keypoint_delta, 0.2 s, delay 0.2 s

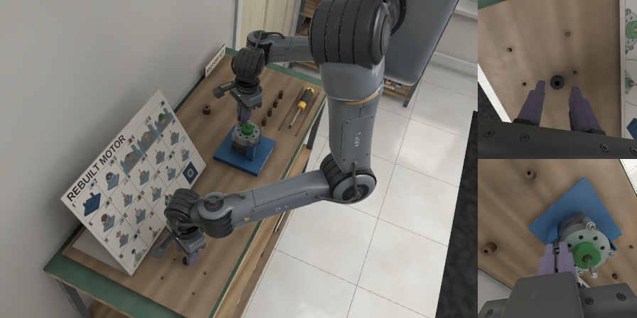R 74 962 941, 0 100 0, 57 0 -82, 8. L -68 1029 523, 0 100 0, -64 0 77, 37. Base. Camera 1087, 5 78 63, 100 -6 0

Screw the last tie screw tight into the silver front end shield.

R500500499513500500488500500 L500500500 B500500500
